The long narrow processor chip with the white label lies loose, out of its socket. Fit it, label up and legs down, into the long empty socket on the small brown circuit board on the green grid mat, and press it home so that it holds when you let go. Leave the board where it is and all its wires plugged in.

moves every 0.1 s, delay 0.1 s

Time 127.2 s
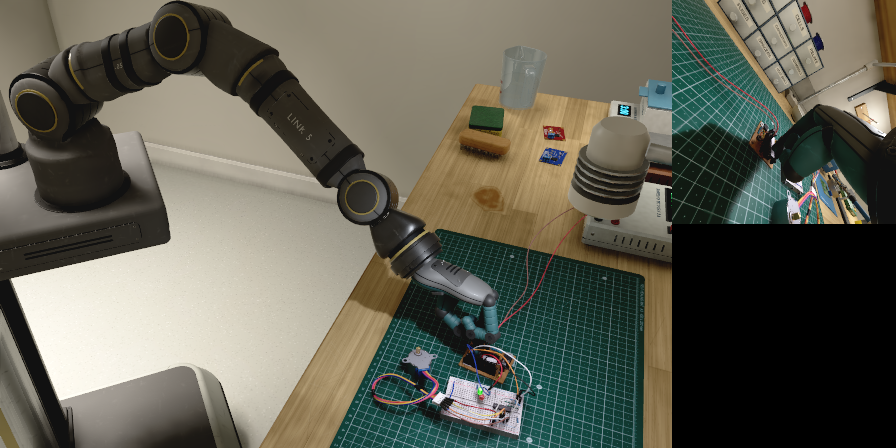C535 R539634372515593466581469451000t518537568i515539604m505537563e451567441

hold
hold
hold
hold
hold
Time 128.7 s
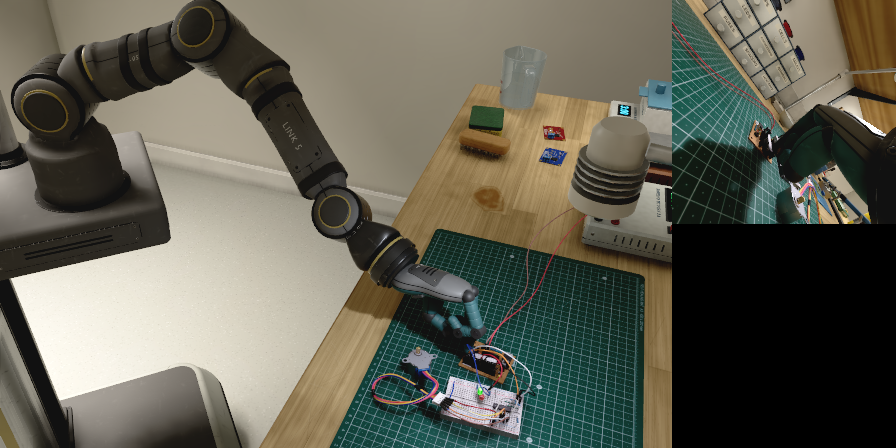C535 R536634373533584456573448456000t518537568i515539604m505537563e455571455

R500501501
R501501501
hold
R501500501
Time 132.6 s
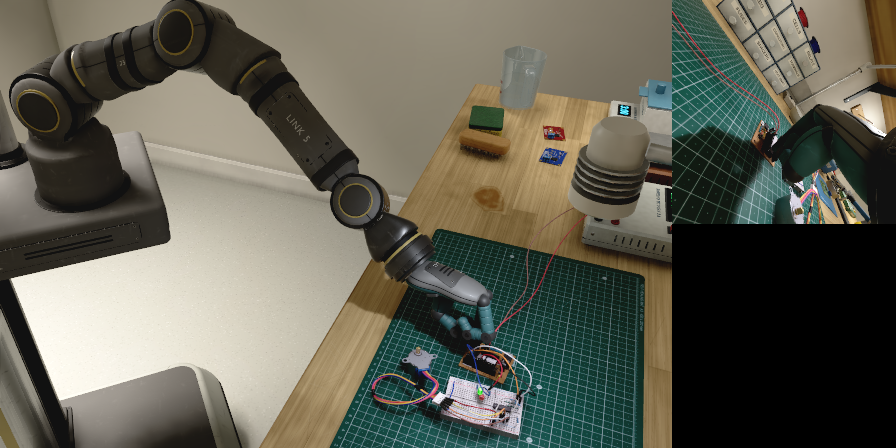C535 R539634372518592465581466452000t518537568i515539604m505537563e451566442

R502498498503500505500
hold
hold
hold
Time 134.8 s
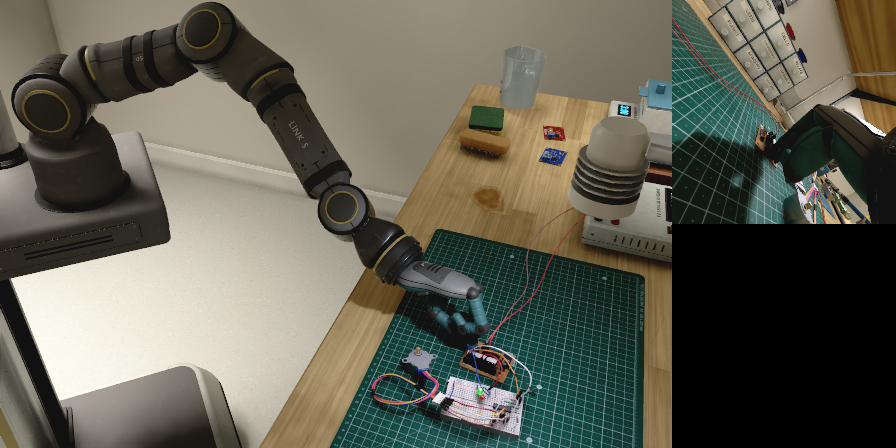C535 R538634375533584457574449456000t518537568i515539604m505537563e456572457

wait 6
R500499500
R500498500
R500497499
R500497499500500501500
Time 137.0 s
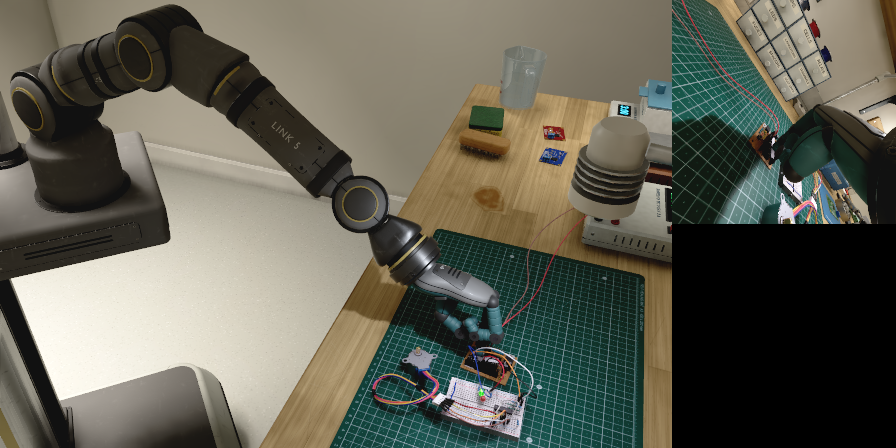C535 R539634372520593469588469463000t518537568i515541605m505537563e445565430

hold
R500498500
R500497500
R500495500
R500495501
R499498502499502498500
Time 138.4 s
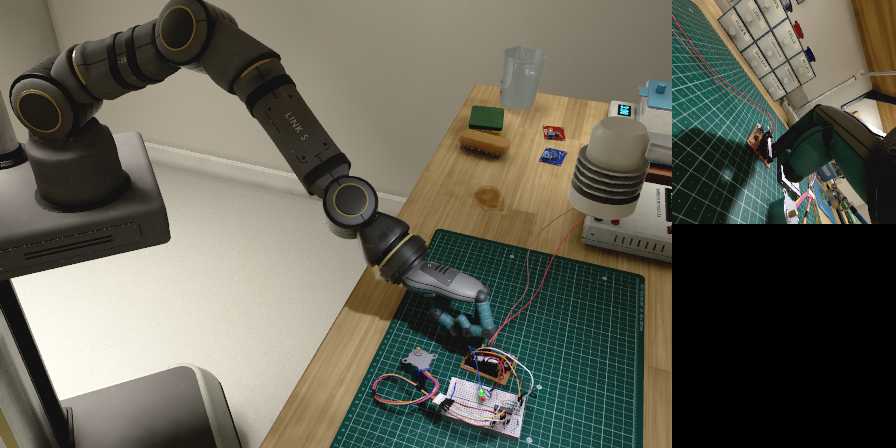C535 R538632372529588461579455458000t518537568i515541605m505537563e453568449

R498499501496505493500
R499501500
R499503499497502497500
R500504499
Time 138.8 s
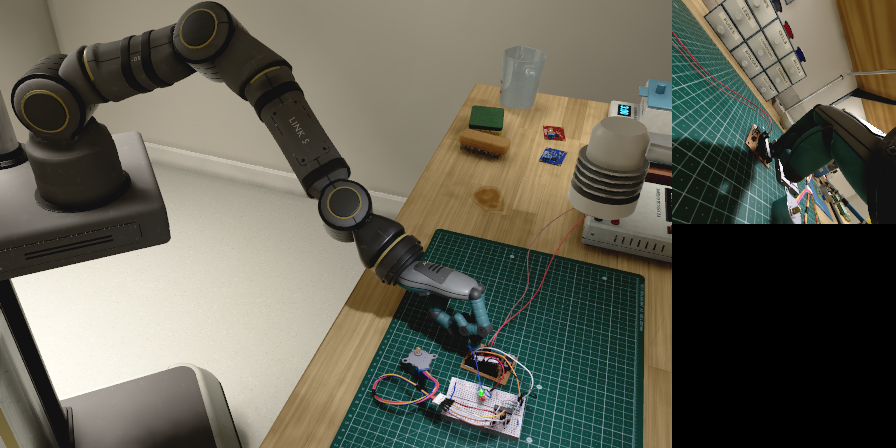C535 R538632372533584457574449456000t518537568i515541605m505537563e456572456

R499505499
R499503500500500500500
hold
hold
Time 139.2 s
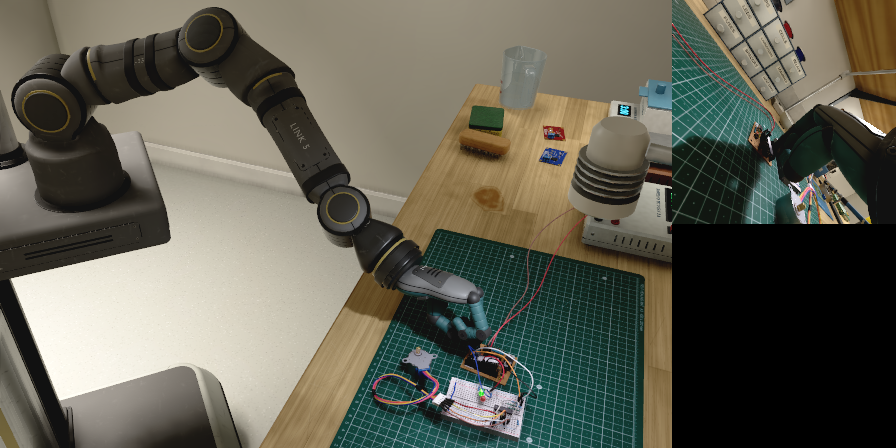C535 R538634372533584457574449457000t518537568i515541605m505537563e457574456

R500500500
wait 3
R500500500
R500501500
R500502500
hold
hold
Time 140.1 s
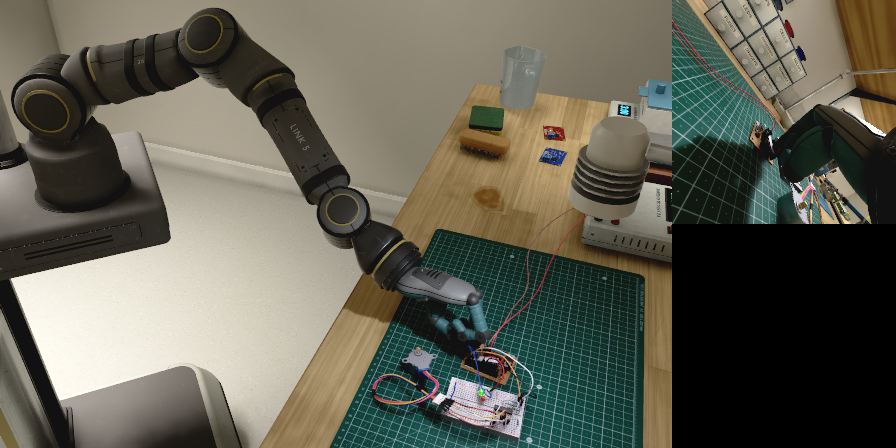C535 R538634372533584457574449457000t518537568i515541605m505537563e457574456

hold
R501500501
hold
R501500502
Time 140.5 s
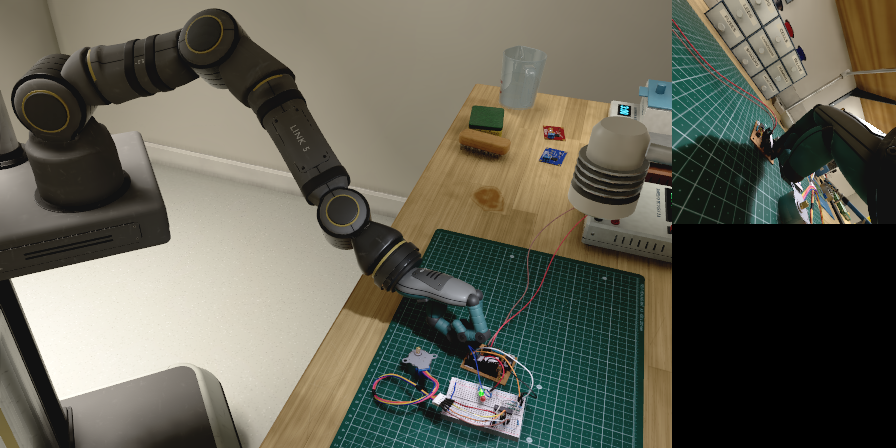C535 R538635372533584457574449457000t518537568i515541605m505537563e457574456

R501499502
hold
R501499502
hold
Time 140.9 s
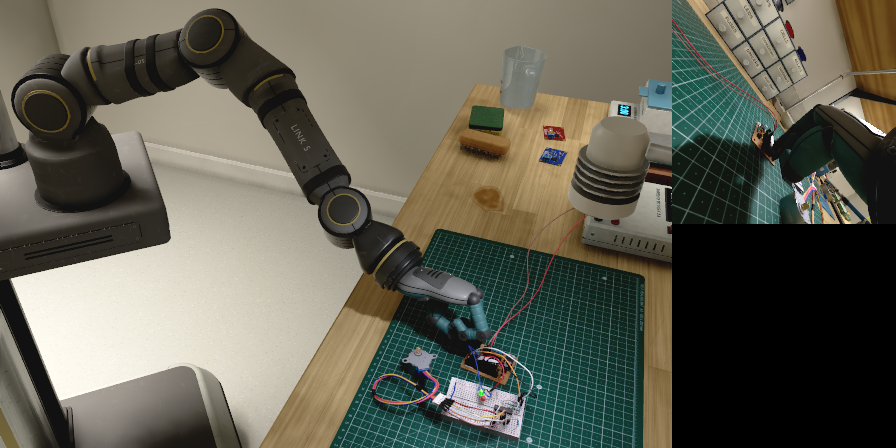C535 R538634372533584457574449457000t518537568i515541605m505537563e457574457

hold
hold
hold
hold
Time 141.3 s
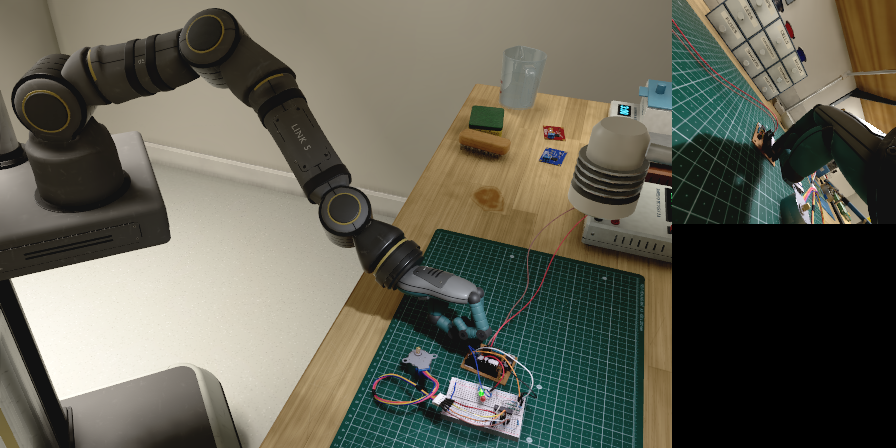C535 R538634373533584457574449457000t518537568i515541605m505537563e457574457

hold
hold
hold
hold
R500499500
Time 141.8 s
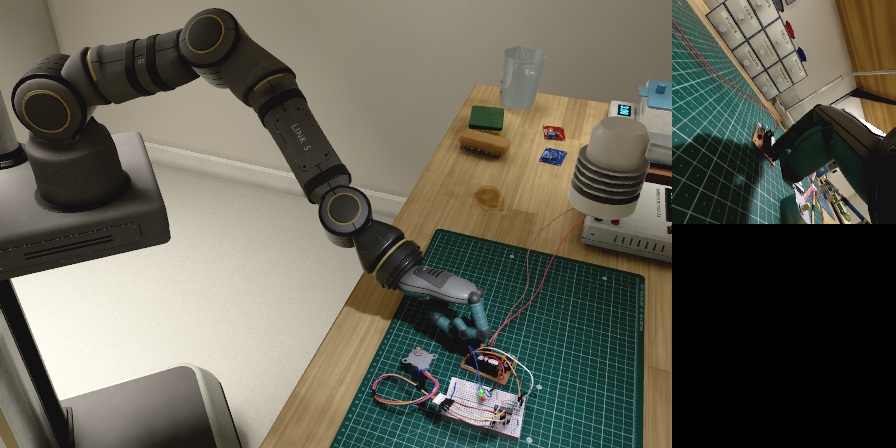C535 R538634373533584457574449457000t518537568i515541605m505537563e457574457

R500498500
R500497500
R500496500
hold
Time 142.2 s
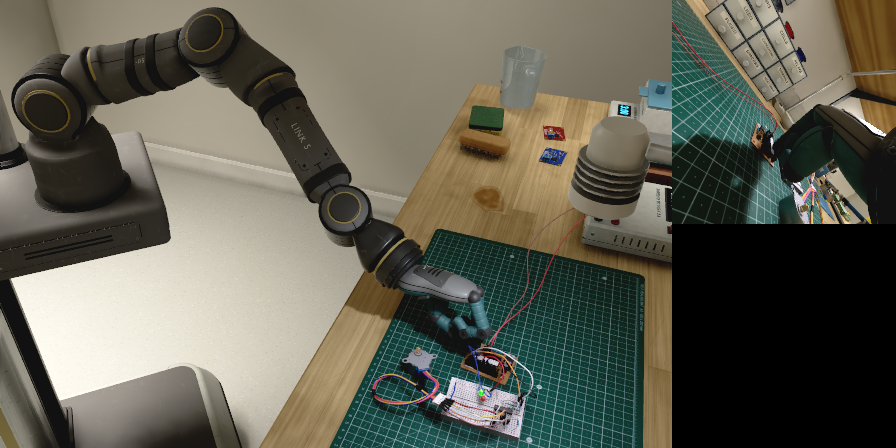C535 R538634373533584457574449457000t518537568i515541605m505537563e457574457

hold
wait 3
R499500501
R497501502
R497502502
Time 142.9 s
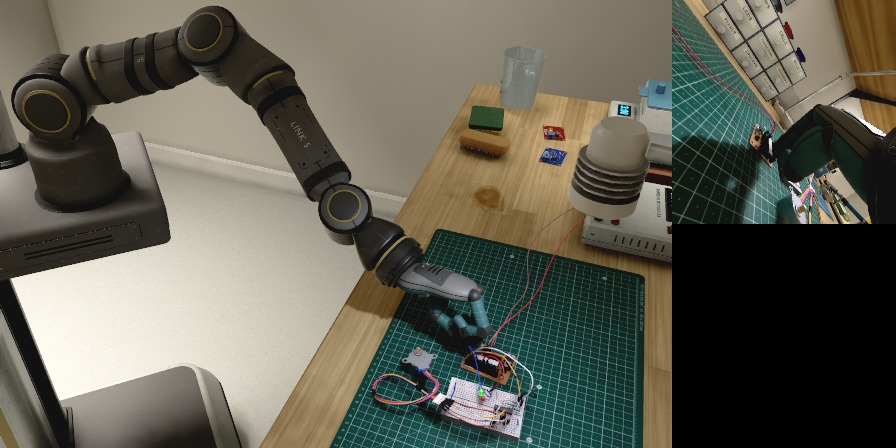C535 R538633373533584457574449457000t518537568i515541605m505537563e457574457

hold
R499502500
hold
R500501500
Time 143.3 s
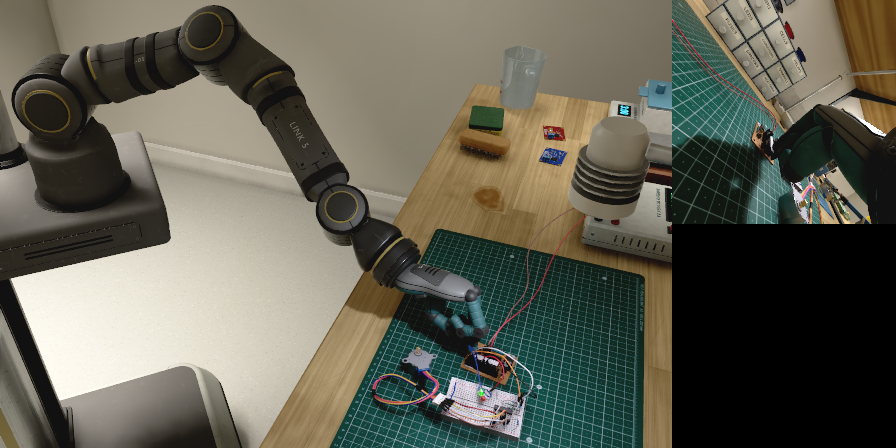C535 R537634373533584457574449457000t518537568i515541605m505537563e457574458

hold
R500500501
hold
R500500501
hold
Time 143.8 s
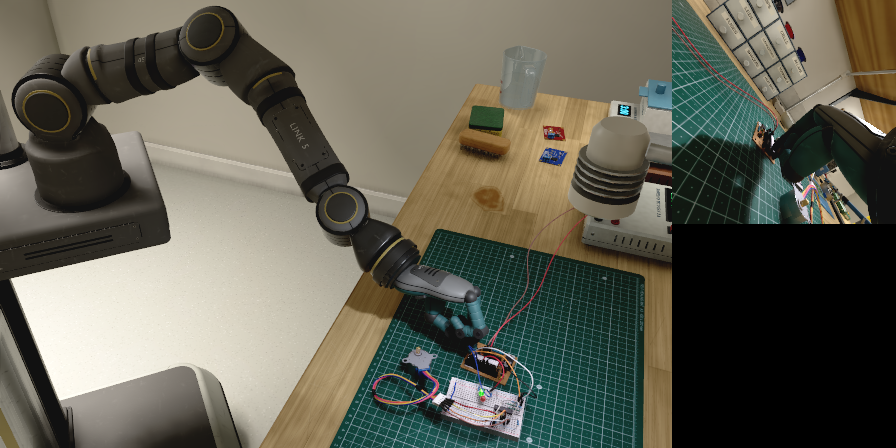C535 R537634373533584457574449457000t518537568i515541605m505537563e457574458

hold
hold
hold
hold
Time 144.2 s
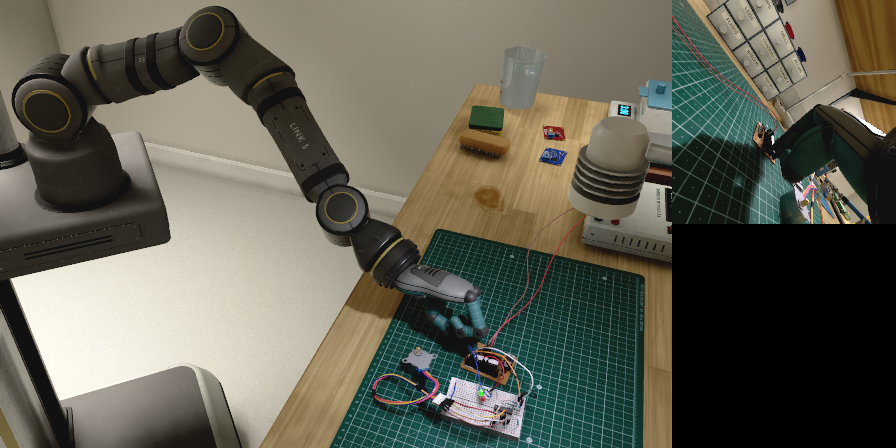C535 R537634373533584457574449457000t518537568i515541605m505537563e457574458

hold
hold
hold
hold
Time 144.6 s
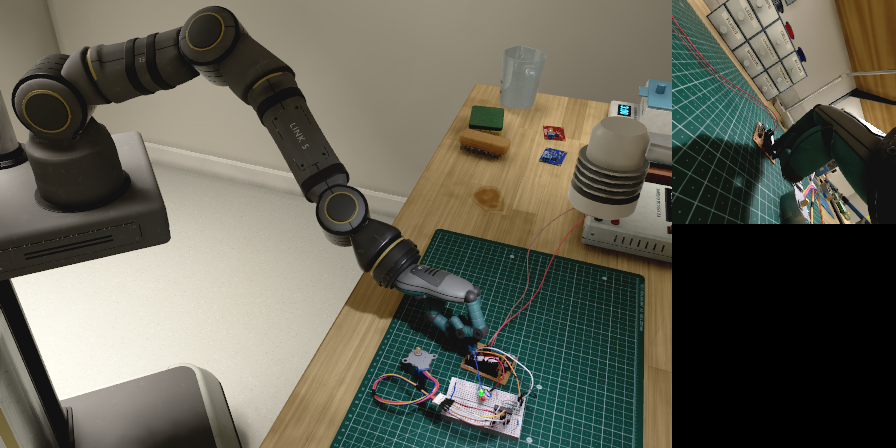C535 R537634373533584457574449457000t518537568i515541605m505537563e457574458

hold
hold
hold
hold
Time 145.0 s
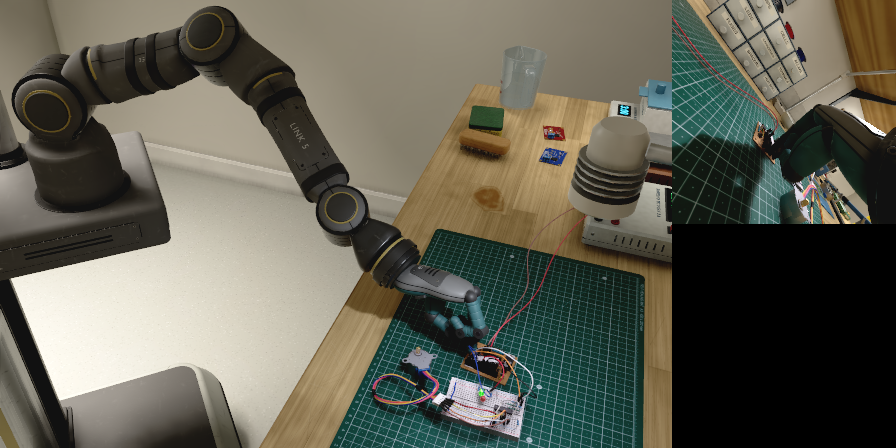C535 R537634373533584457574449457000t518537568i515541605m505537563e457574458

hold
hold
hold
hold
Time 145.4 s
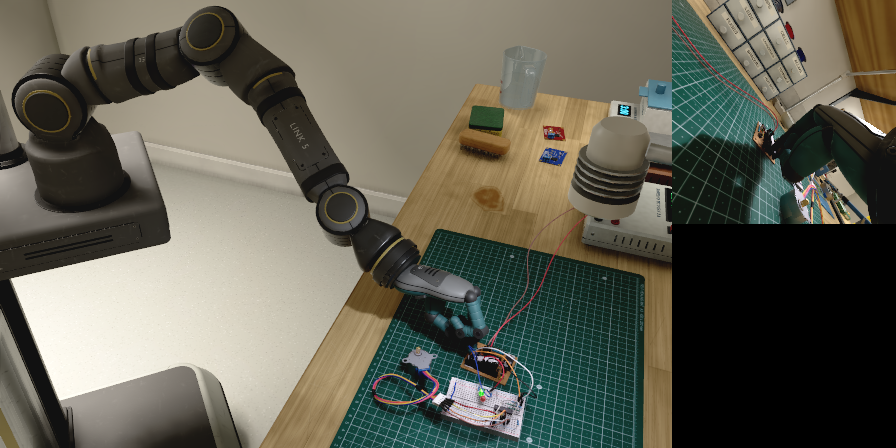C535 R537634373533584457574449457000t518537568i515541605m505537563e457574458

hold
hold
hold
hold
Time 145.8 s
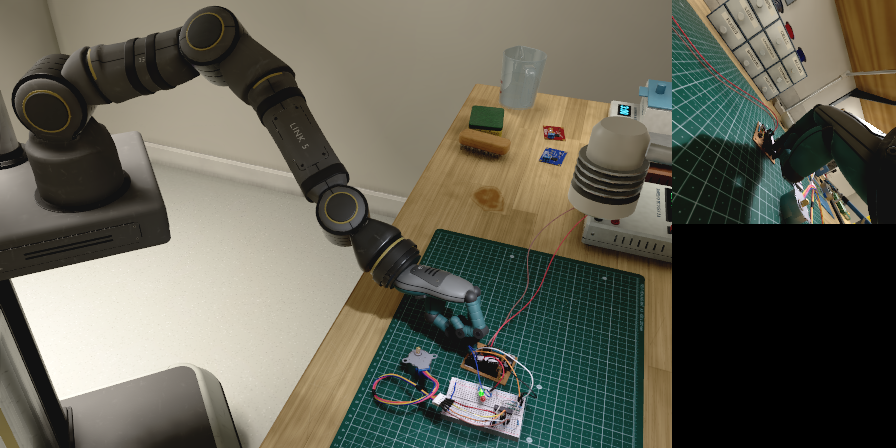C535 R537634373533584457574449457000t518537568i515541605m505537563e457574458

hold
hold
hold
hold
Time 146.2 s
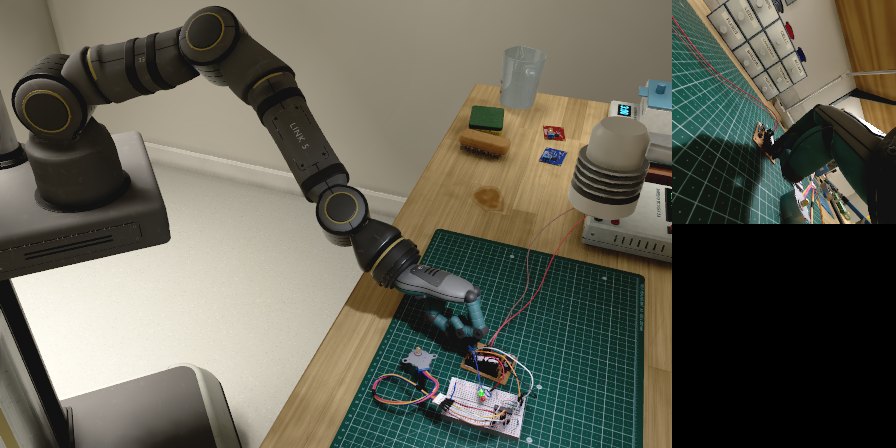C535 R537634373533584457574449457000t518537568i515541605m505537563e457574458

hold
hold
hold
hold
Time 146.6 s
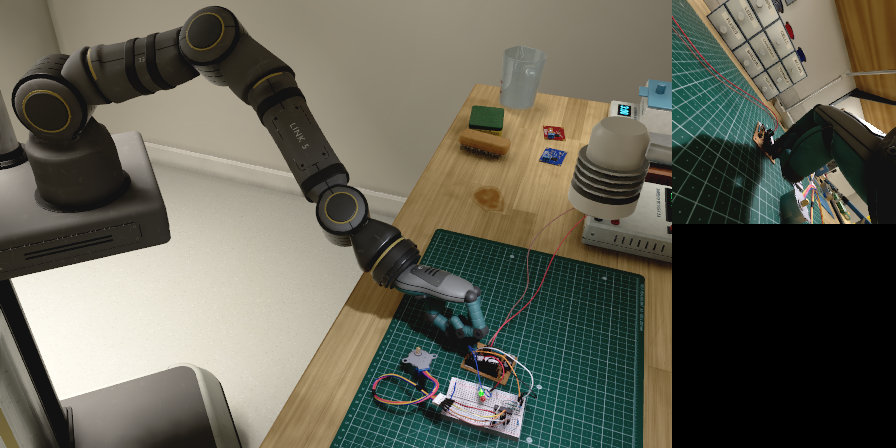C535 R537634373533584457574449457000t518537568i515541605m505537563e457574458

hold
hold
hold
hold
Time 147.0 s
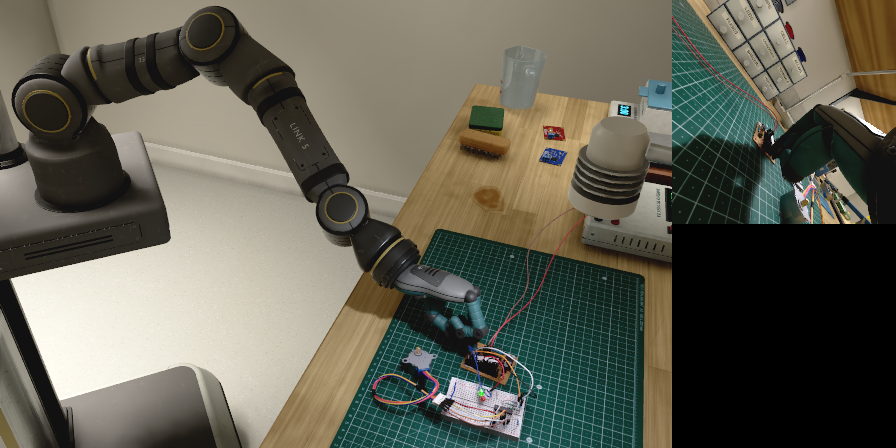C535 R537634373533584457574449457000t518537568i515541605m505537563e457574458

hold
hold
hold
hold
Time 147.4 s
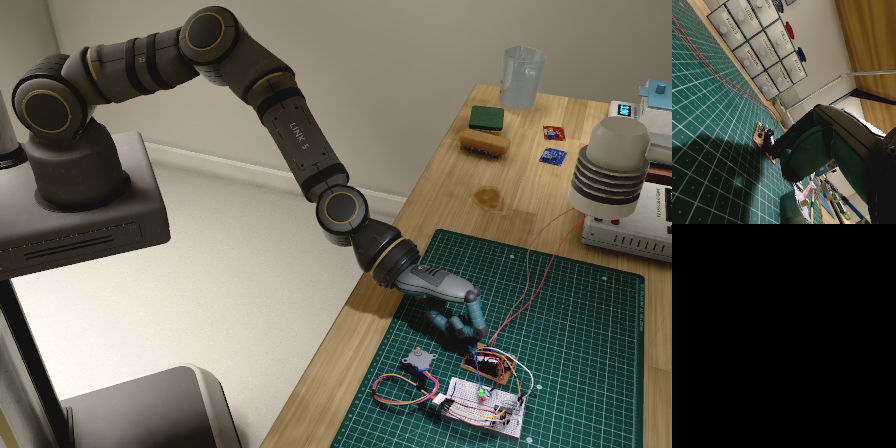C535 R537634373533584457574449457000t518537568i515541605m505537563e457574458

hold
hold
hold
hold
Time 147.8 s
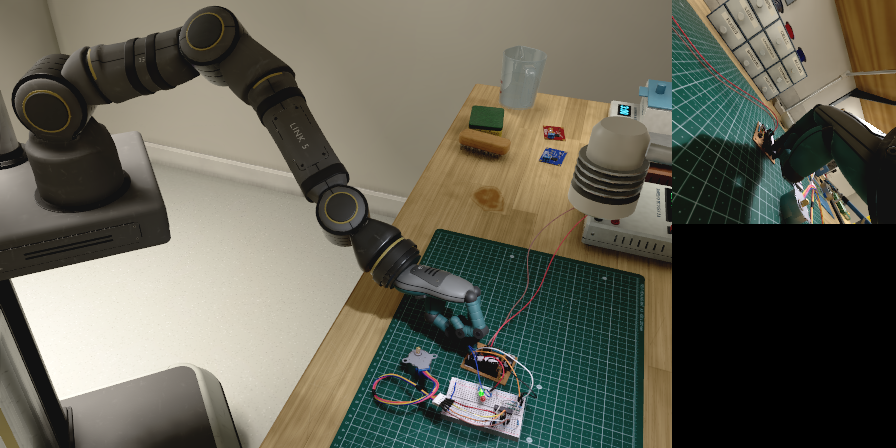C535 R537634373533584457574449457000t518537568i515541605m505537563e457574458

hold
hold
hold
hold
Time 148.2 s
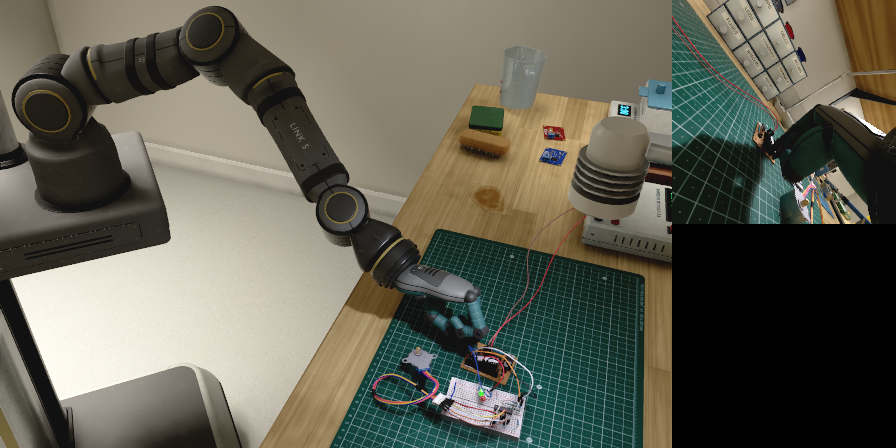C535 R537634373533584457574449457000t518537568i515541605m505537563e457574458

hold
hold
hold
hold
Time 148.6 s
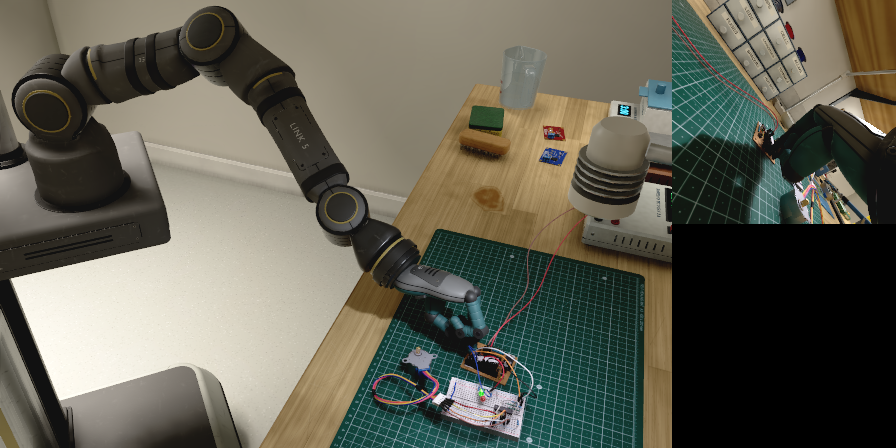C535 R537634373533584457574449457000t518537568i515541605m505537563e457574458

R500499500
R501498500
R501497498
R501498496
R501499496
R500500497
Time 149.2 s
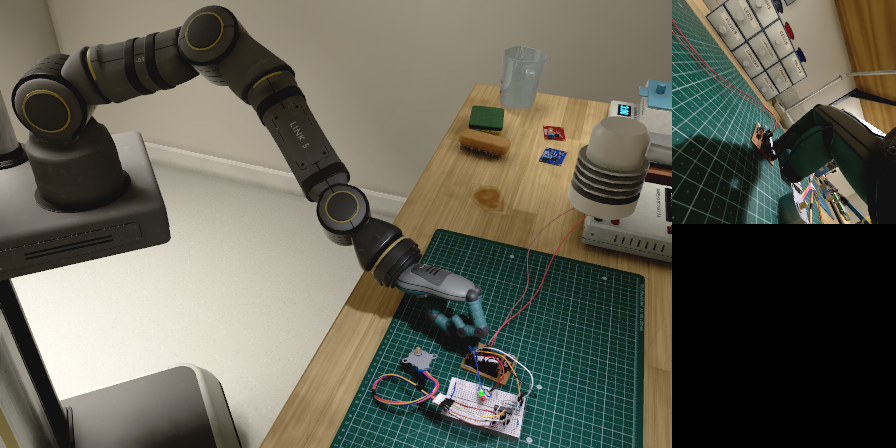C535 R537634372533584457574449457000t518537568i515541605m505537563e457574457

R500501499
hold
R500501500
hold
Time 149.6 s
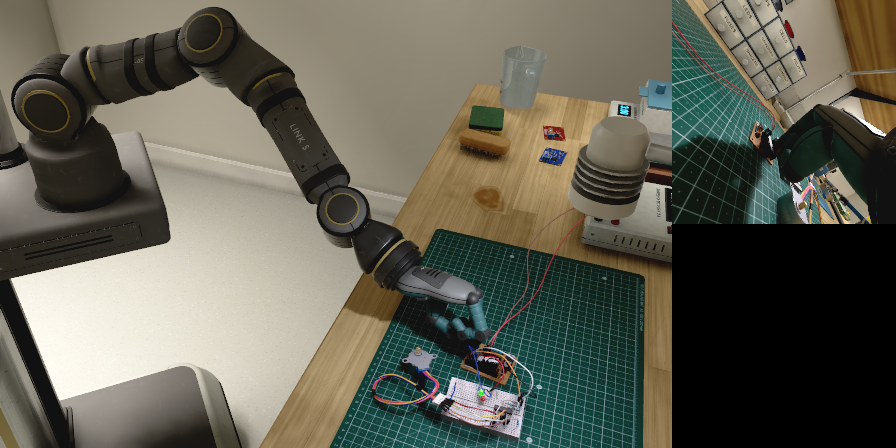C535 R537634372533584457574449457000t518537568i515541605m505537563e457574456

hold
R501500500
R501500501
hold
R501500502
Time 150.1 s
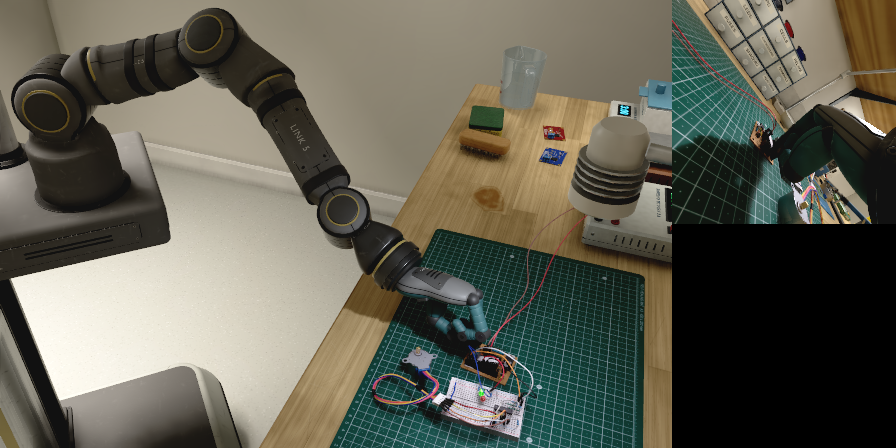C535 R538634372533584457574449457000t518537568i515541605m505537563e457574456

hold
R501500502
hold
hold
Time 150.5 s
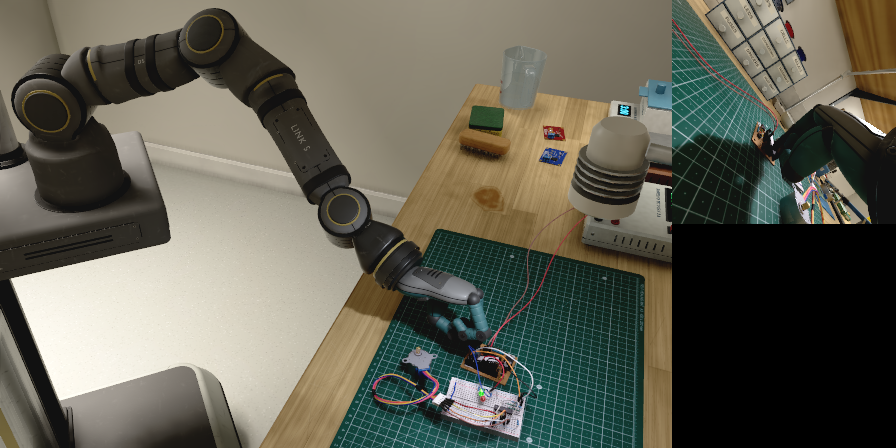C535 R538635372533584457574449457000t518537568i515541605m505537563e457574457

hold
hold
hold
hold
hold
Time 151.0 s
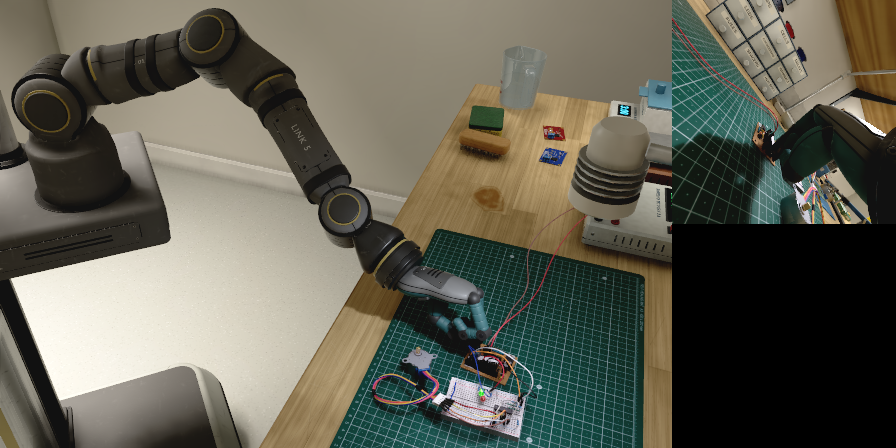C535 R538635373533584457574449457000t518537568i515541605m505537563e457574457

hold
hold
hold
R500499500
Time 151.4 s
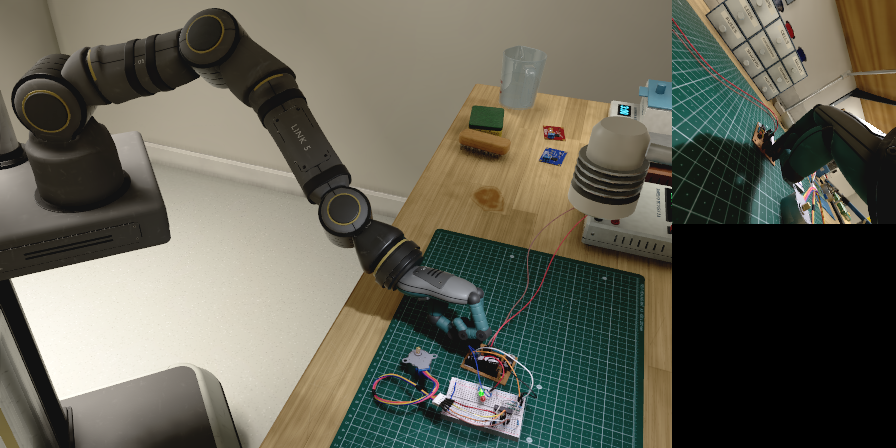C535 R538635373533584457574449457000t518537568i515541605m505537563e457574457

hold
R499499499
hold
R499499499
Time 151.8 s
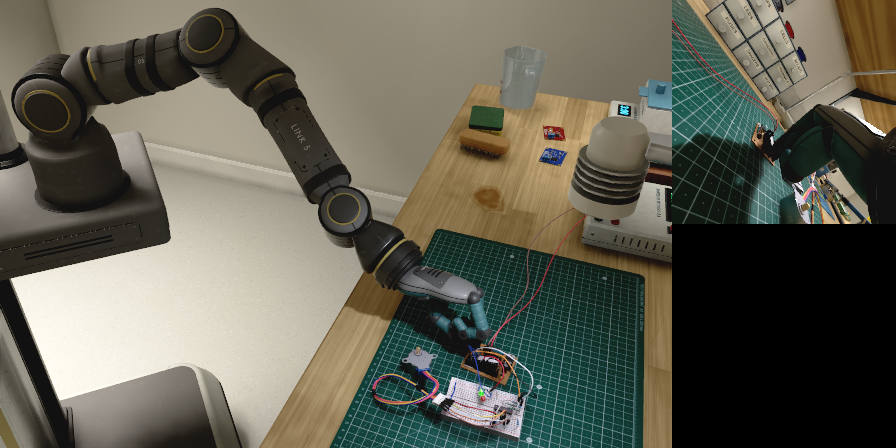C535 R538634372533584457574449457000t518537568i515541605m505537563e457574457

hold
R500499499
hold
R500500499
hold
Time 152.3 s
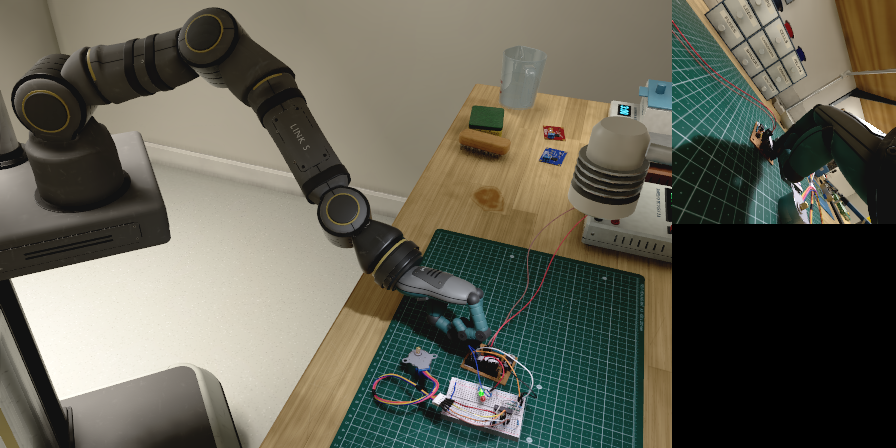C535 R538634372533584457574449457000t518537568i515541605m505537563e457574456

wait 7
R500500500
hold
hold
R500500501
